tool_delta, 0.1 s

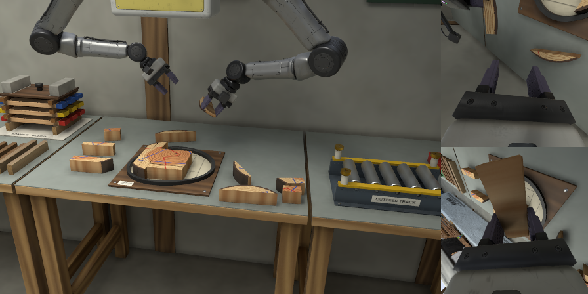R -31 460 1399, -60 80 1, 78 59 19, 44. L -192 406 1512, 70 71 -9, -71 70 9, 54. Base. Camera 1454, 1 40 92, 100 -2 0

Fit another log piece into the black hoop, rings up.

R533470527508506517492 L501499499501501502500 B500500500
